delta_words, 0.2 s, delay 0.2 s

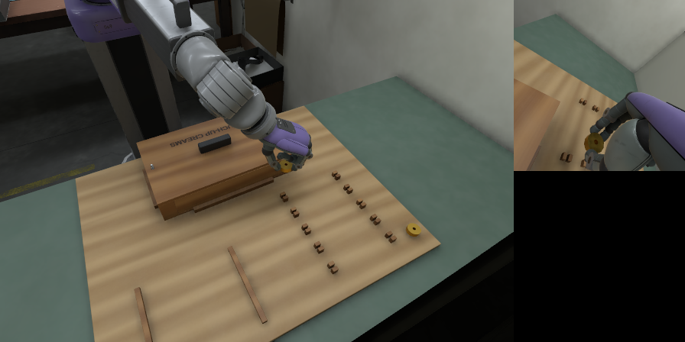R 59 451 414, 0 100 -1, 98 0 21, 20, tips 15 30 121, 24 65 123, 6 64 123, -8 28 66, -17 31 57. Base. Camera 1384, 0 75 66, 100 0 0

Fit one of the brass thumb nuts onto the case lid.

R left 12 down 2 away 87 tipaway 1 ccw 34 close 15t502513496i499492498m500494497r500500498l501500501 B500500500
